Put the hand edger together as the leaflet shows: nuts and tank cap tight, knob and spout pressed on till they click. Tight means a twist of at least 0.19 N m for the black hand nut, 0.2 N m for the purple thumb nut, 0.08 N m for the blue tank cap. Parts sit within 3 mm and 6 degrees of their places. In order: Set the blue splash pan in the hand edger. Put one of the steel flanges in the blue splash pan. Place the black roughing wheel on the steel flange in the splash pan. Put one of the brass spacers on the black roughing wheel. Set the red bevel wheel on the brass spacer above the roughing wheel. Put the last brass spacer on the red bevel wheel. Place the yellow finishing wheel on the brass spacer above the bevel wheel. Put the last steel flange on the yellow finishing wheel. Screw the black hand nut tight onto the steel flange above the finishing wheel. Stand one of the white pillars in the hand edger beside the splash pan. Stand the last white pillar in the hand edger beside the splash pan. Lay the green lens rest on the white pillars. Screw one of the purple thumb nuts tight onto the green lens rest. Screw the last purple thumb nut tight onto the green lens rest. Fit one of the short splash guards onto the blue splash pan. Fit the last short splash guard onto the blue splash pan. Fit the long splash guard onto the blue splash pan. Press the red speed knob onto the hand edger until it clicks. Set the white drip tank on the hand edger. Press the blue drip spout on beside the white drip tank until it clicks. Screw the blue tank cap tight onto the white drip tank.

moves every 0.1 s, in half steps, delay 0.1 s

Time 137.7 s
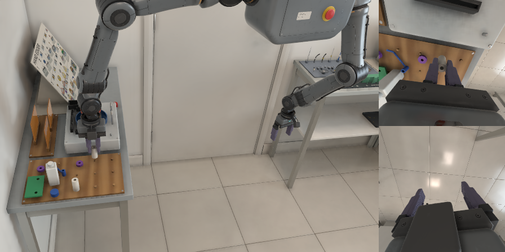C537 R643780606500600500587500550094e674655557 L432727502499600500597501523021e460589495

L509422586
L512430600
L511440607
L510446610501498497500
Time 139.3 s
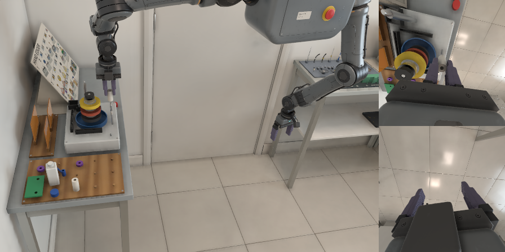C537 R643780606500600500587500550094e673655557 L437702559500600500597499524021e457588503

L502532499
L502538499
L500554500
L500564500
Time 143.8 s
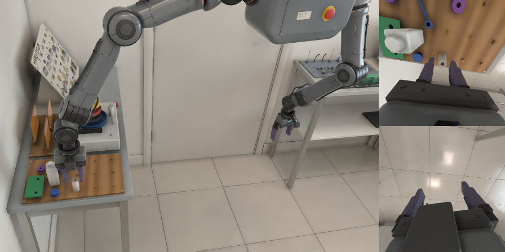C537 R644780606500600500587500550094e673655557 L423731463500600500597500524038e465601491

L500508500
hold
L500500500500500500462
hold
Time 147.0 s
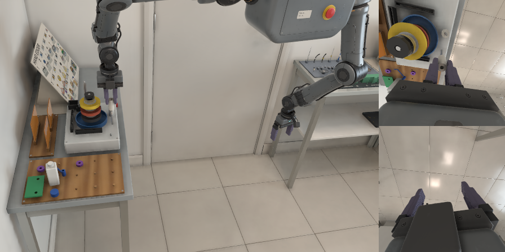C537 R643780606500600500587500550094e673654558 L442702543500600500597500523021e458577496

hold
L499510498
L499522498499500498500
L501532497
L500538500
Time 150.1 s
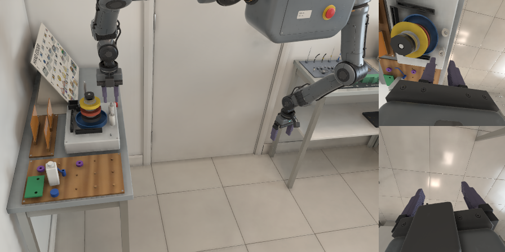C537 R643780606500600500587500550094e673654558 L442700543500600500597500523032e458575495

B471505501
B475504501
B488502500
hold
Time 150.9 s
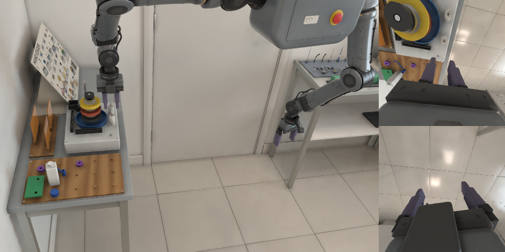C537 R646780596500600500587500550094e676654548 L444700532500600500597500523032e461575485

hold
L498484496
L493468488
L477458465503500501500
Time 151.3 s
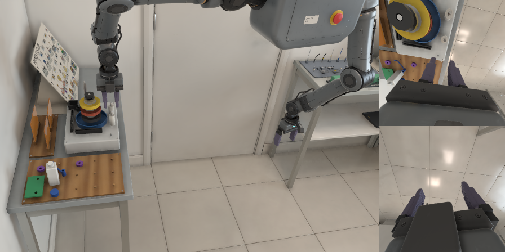C537 R646780596500600500587500550094e676654548 L444697532500600500597500523032e461574484

L462452441504500500538
L451450424504500500500
L445454416505500502500
L445458412505500502500
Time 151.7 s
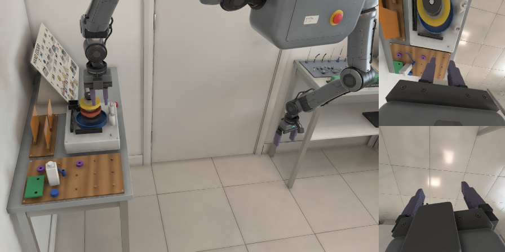C537 R646780596500600500587500550094e676654547 L435687518500600503597500523032e464561479

L444460410505500502500
L441462409505500502500
L441462409505500502500e515478485
L444462410505500502500e514486484
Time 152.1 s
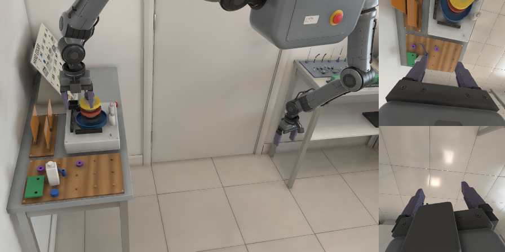C537 R646780596500600500587500550094e676654547 L422678498498600507597500523070e469550476

L443464408505500502500
L441464409505500502500
L441464409505500502500
L442464411505500502500
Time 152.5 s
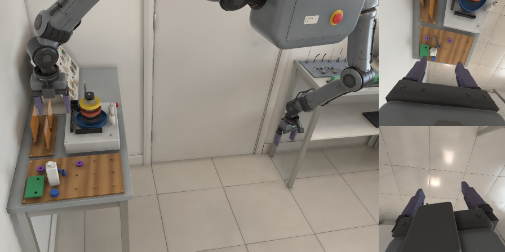C537 R646780596500600500587500550094e676654547 L409669477497599511597500523070e471548473

L442464411505500502500
L446466413505500502500
L448468419505500502500
L459476435
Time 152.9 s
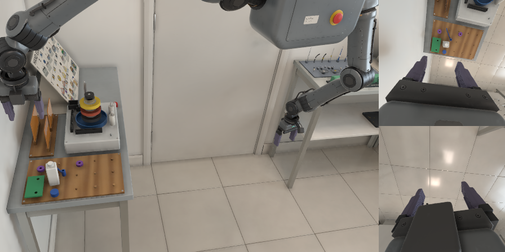C537 R646780596500600500587500550094e676654547 L396662458497599516597500523070e469555473

L471484459501500502500
L485492481
hold
hold
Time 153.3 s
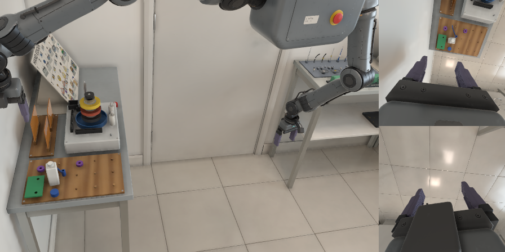C537 R646780596500600500587500550094e676654547 L391658450496598517597500522070e467563473

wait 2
R500504500 L499504498
R500512500e500512500 L500512500e500516500
R500520500e501522497 L501522502e502524499
R502528499e503530496 L500528500e500528500
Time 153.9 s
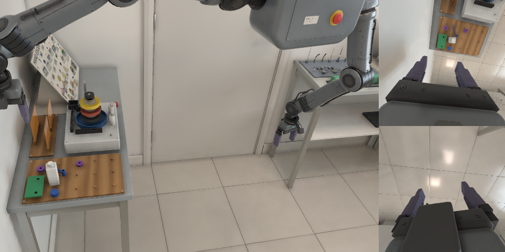C537 R646781596500600500587500550094e675655548 L391660450496599517597500523070e467565472

R502534499e502536499 L499534498e500534500
R500542500e499540503 L500542500e500542500
R500548500e495542507 L500548500e500546500
R500550500e493542508 L500550500e500546500
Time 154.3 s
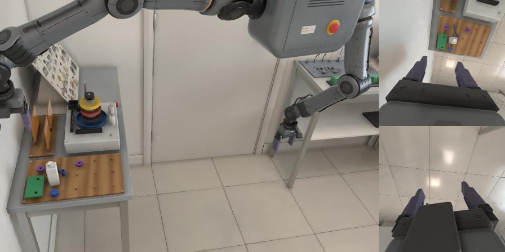C537 R646789596500600500587500550094e675663548 L391668450496599517597500523070e467573472

R500544500e497540504 L500544500e500542500
R498538501e500540500 L500538500e500538500
R500538500e501540497 L499536498e500538500
R500540500e502540499 L500540500e500540500
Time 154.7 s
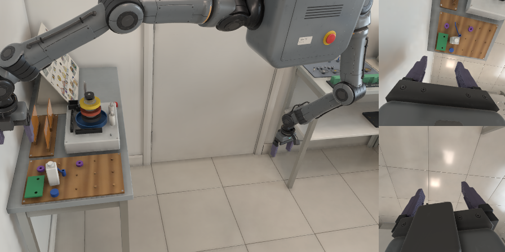C537 R646799596500600500587500550094e675672549 L391678450496599517597500523070e467582472

R500540500e500540500 L500542500e500542500
R501538502e500540500 L500540500e500540500
R500536500e502538499 L500536500e502538499
R500536500e502538499 L500534500e502536499
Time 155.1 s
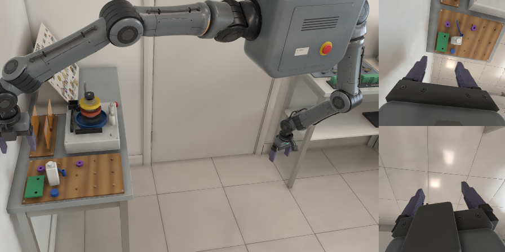C537 R646808596500600500587500550094e675681549 L391687450496598517597500522070e467591472

R500540500e498540501 L500540500e500538500
R500540500e500540500 L500540500e500540500
R500538500e502540499 L500538500e500540500
R500540500e500540500 L500540500e500540500
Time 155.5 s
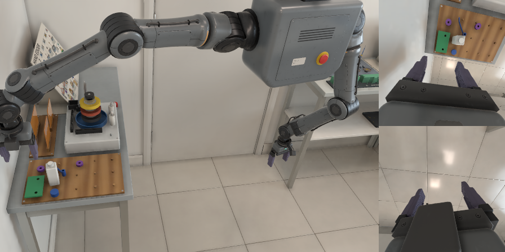C537 R646817596500600500587500550094e675690549 L391696450496599517597500522070e467600472

R500540500e500540500 L500540500e500540500
R500540500e500540500 L500540500e500540500
R500538500e501540497 L500538500e500538500
R500540500e499540498 L500540500e500540500
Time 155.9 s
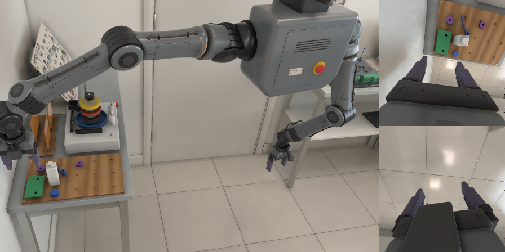C537 R646826596500600500587500550094e675699549 L391704450496599517597500523070e467609472

R500540500e500540500 L500540500e500540500
R500540500e500540500 L500540500e500540500
R500540500e500540500 L500542500e500540500
R500538500e502540499 L500538500e500538500
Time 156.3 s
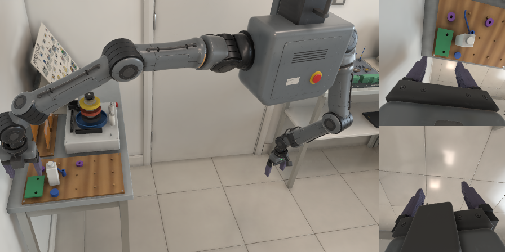C537 R646835596500600500587500550094e675708549 L391713450496599517597500523070e467618472

R500540500e500540500 L500540500e500540500
R500542500e498540501 L500540500e500542500
R500538500e500540500 L500540500e500540500
R500536500e502538499 L500536500e500536500
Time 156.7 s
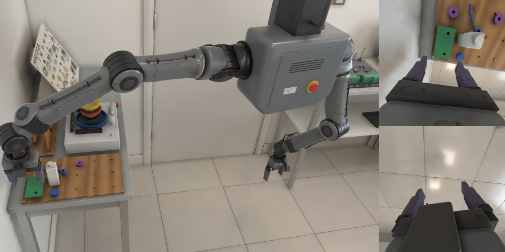C537 R646844596500600500587500550094e675717549 L391723450496599517597500523070e467627472

R502534499e504538498 L502534499e502534499
R500528500e505536493 L500528500e502530499
R500520500e505528493 L500520500e500522500
R499512498e501514497 L500512500
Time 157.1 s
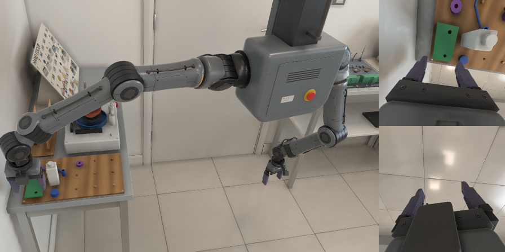C537 R646851596500600500587500550094e675725548 L391730450496599517597500523070e467635472

hold
hold
hold
hold
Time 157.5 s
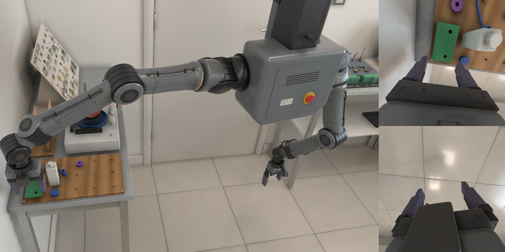C537 R646852596500600500587500550094e676727547 L391731450496599517597500523070e467636472

L500518500
L502536499
L503542501
L502536499
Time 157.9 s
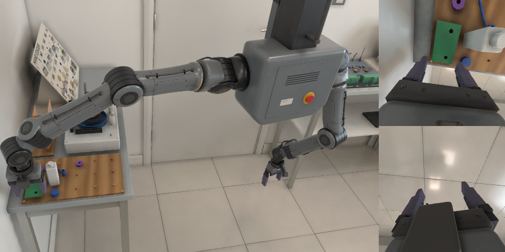C537 R646852596500600500587500550094e676727547 L391735450496599517597500523070e467639472

L500522500
hold
hold
L500500500500500500460
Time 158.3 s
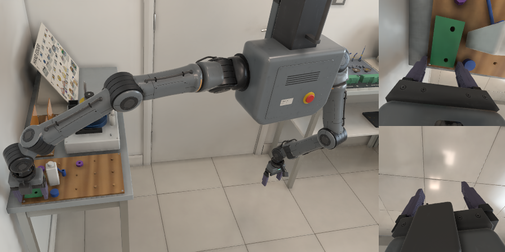C537 R646852596500600500587500550094e676727547 L392740450496598517597500523070e467643473

L500502500500500500460
L500502500500500500460
hold
hold
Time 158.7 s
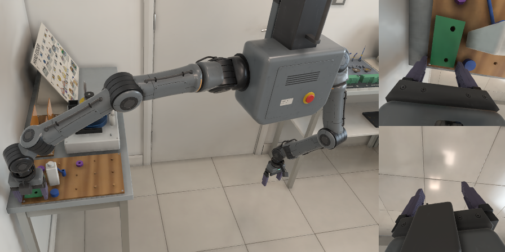C537 R646852596500600500587500550094e676727547 L392740450496599517597500523064e467643473

L500500500500500500460
L500500500500500500490
L500500500500500500490
L500500500500500500490
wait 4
L500476500
L500448500
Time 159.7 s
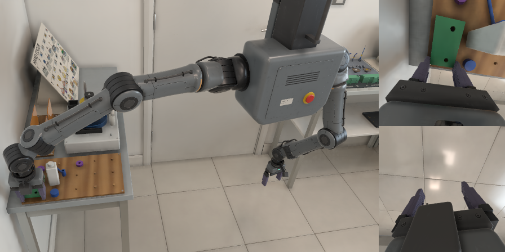C537 R646852596500600500587500550094e676727547 L392740450496598517597500523056e467643473

L502416499
L505394509
R500500500 L516388530502500499500
L530400557
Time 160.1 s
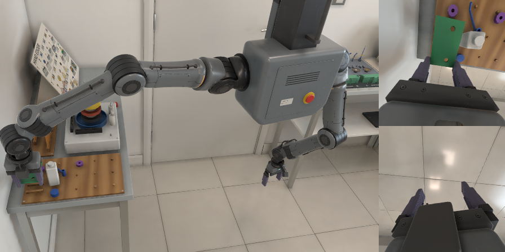C537 R646853596500600500587500550094e675727547 L393720451496599516597501523056e469628472

L542418580
L552436595
L557452604
L558462605
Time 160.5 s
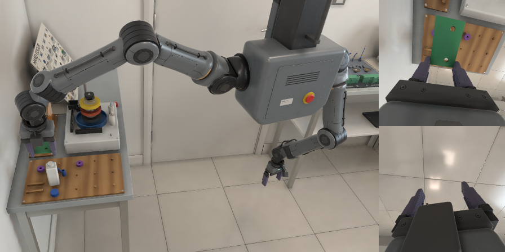C537 R646853596500600500587500550094e676727547 L402703469495599517597501523056e478604475

L560468606e546444505
L561468608
L559468609
L558470607
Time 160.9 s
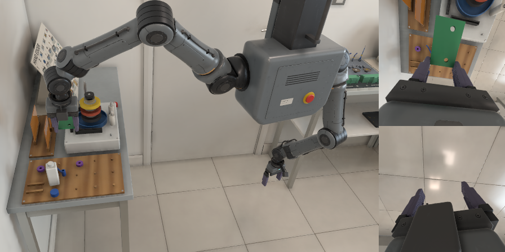C537 R646853596500600500587500550094e675727547 L415696493496598517597500523056e489591477

L558472607e529490482
L559472609e517518455
L559478609e496538450
L558488607e475550461
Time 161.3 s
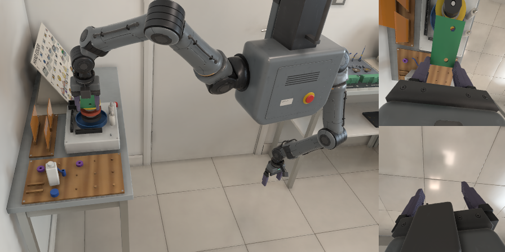C537 R646852596500600500587500550094e676727547 L428690518496598517597500523056e495588474

L551512597e464546483
L542536580
L530566552
L515584528
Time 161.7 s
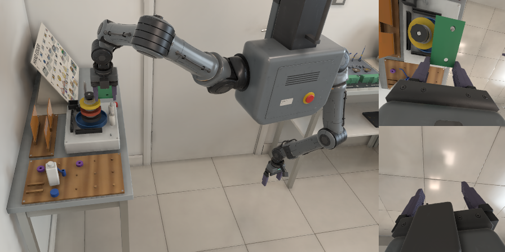C537 R646852596500600500587500550094e676727547 L439694537496599517597500523056e488597470

L507578512
L502558504
L500530500501498502500
hold
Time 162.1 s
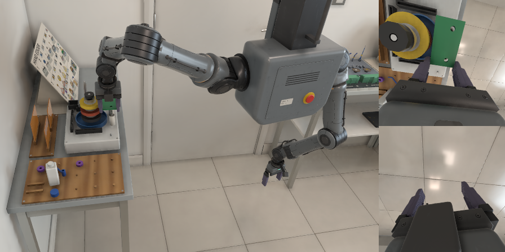C537 R646852596500600500587500550094e676727547 L440710540496598517597500523056e480604472

L499500498
L499500498
L500502500
L502512499
L501524497499502498500
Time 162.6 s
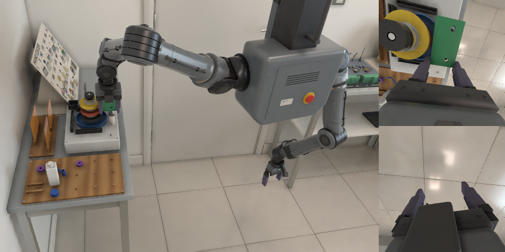C537 R646853596500600500587500550094e676727547 L440710540496598517597500523056e480605472

L499532498
L500532500
L501522502
L500510500500500500510
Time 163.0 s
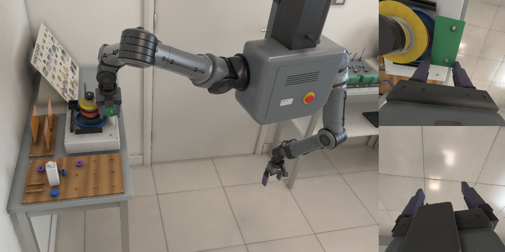C537 R646853596500600500587500550094e676727547 L440716539497598517597499523056e477608473

L500504500500500500508
hold
hold
hold
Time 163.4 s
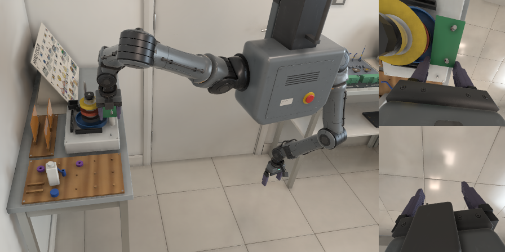C537 R646853596500600500587500550094e676727547 L440718539497598517597500523065e476608474

hold
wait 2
L500478500
L500456500
L498436496
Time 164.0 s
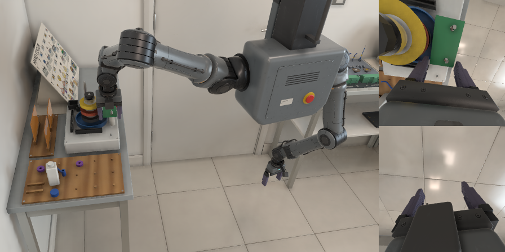C537 R646853596500600500587500550094e676727547 L441716539497598517597499523064e477608473

L496428493500498500475
L491446478497492499500
L483474464495488498500
L474510441495482498500
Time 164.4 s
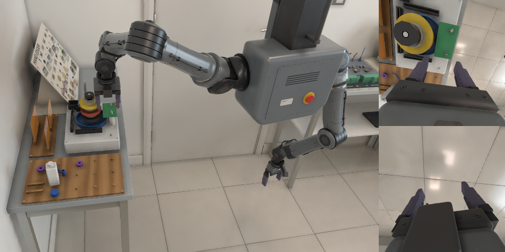C537 R646853596500600500587500550094e676727547 L439702537496599516597500525064e483601471

L465538424492478497500
L460556415492476497500
L459566413492474497500
L460568415491474496500
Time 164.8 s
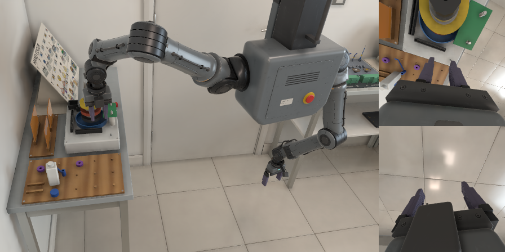C537 R646852596500600500587500550094e676727547 L432709521496599510591500540039e484602470

L462568414491474496500
L463566416492474497500
L464562422492476497500
L473548440494482497500
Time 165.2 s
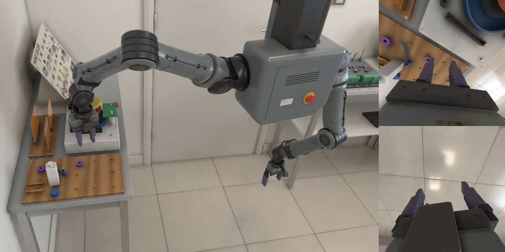C537 R646852596500600500587500550094e676727547 L423724502498600503581500558039e478609471

L482532462496488497500
L491516482498494501500
hold
L499500498
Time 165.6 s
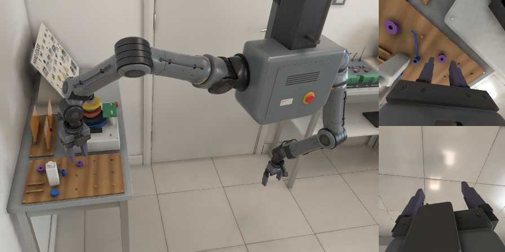C537 R646853596500600500587500550094e676727547 L419732493500600500575500566039e475614472

hold
L500500500500496500500
L501504502499482498500
L501510502499468498500
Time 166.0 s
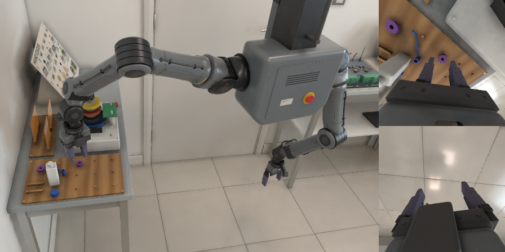C537 R646853596500600500587500550094e676727547 L419732493499600500574500567039e475614472

L501516502500462500500
L500522500500466500500
L502532499500480500500
L501538502500494500462
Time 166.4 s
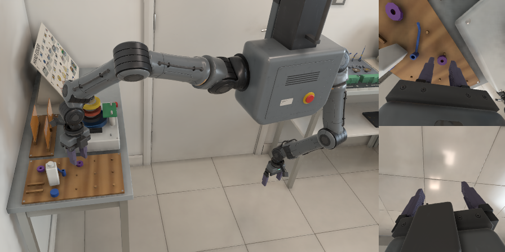C537 R646852596500600500587500550094e676727547 L419736493500600500555500584039e473617471

L500526500
hold
hold
hold
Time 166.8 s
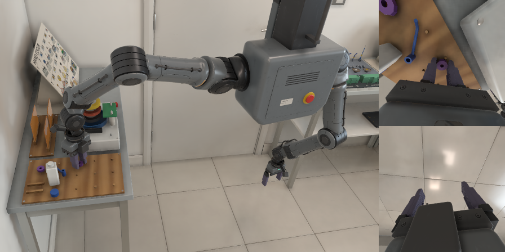C537 R646852596500600500587500550094e676727547 L419741493500600500552500585026e472621472

hold
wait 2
L501478502500498500500
L501452506500492500500e518478486
L503426519500470500500
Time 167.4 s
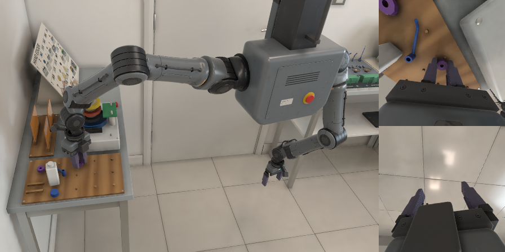C537 R646853596500600500587500550094e676727547 L419739493500600500552500585026e472619472

L510412536500446500500
L514418549500426500500
L517432559499412498500
L517446563501406497500
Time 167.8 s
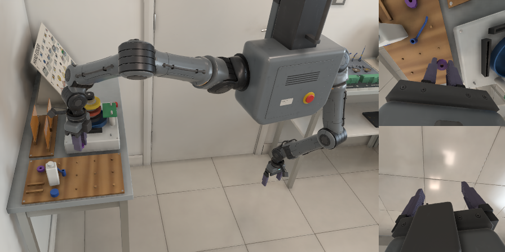C537 R646853596500600500587500550094e675727547 L421722500499600500517500599026e478614468

L517458563502404499500
L517466563500404500500
L517470563499406498500e485504519
L517472563499404498500e488482529
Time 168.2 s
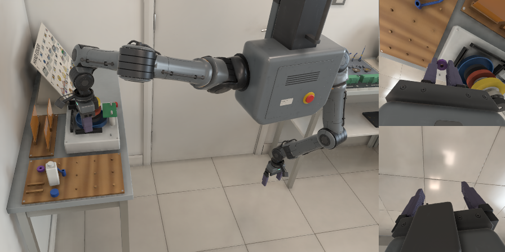C537 R646853596500600500587500550094e676727547 L425711514500600500446500584026e477616467

L518472565500404500500e489474535
L518472565500404500500e490478532
L517472563502404499500e491480534
L516472561502404499500e493474538
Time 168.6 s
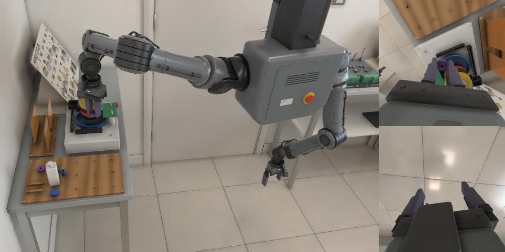C537 R646853596500600500587500550094e676727547 L429705528500600500404500526026e474612474

L516472561500404500500e492474540
L517476563500404500500e489482540
L517482563502404499500e489486540
L517492563502404499500e488490542
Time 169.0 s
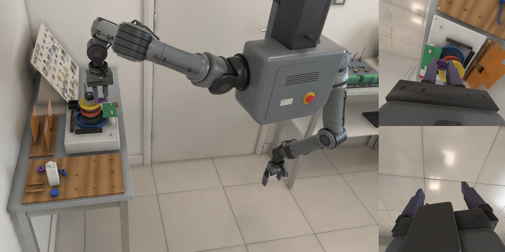C537 R646853596500600500587500550094e676727547 L433699542500600500411500455026e472607483

L518504560500408500500e487496543
L515522551500420500500e480516535
L512538541502438499500e475530526
L506546524502460499500
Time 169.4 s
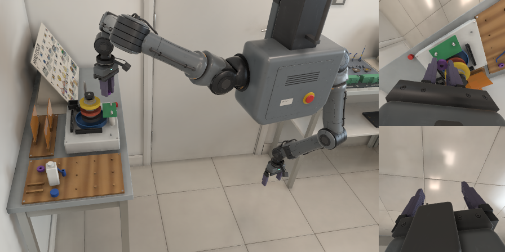C537 R646853596500600500587500550094e676727547 L437700555500600500460499408026e469607492

L501546511500480500500
L500530504
hold
hold
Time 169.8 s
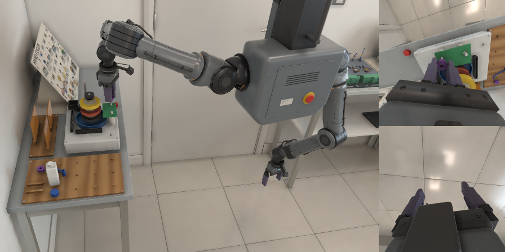C537 R646853596500600500587500550094e676727547 L437709559500600500478500402026e465612495

hold
L502508499
L504516498
L504518498
